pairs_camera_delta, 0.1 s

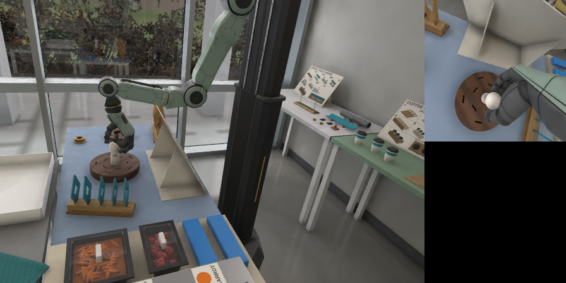R -420 13 1225, -54 75 39, 84 50 21, 51, tips 19 21 149, 31 91 149, 8 91 150, -14 48 80. Base. Camera 1486, 11 -89 -44

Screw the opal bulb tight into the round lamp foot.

position x=+0 y=+0 z=-1 grip=-4 thumb thumb_x=+0 thumb_y=+4 thumb_z=+0 index index_x=+0 index_y=-3 index_z=+0 middle middle_x=+0 middle_y=-4 middle_z=+0 ring ring_x=+0 ring_y=+0 ring_z=+0 | base forward=+0 left=+0 turn_left=+0.0
